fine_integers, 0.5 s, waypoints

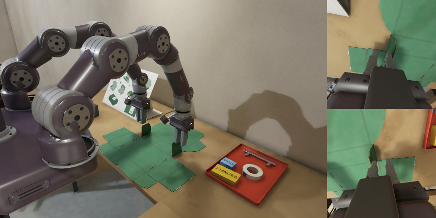R 526 -147 885, 2 0 -100, -1 -100 0, 24. L 526 124 884, 1 -1 -100, -1 -100 1, 24. Base. Camera -84 -652 1396, 64 65 -41, 72 -70 2
52576,-14714,88496,-31375,139,-243,2404,52557,12433,88426,31363,-152,204,2397,0,0,0

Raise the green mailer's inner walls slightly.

44100,-28972,87274,-31417,137,-169,2404,44132,26737,87122,31401,-143,104,2398,16,1,1
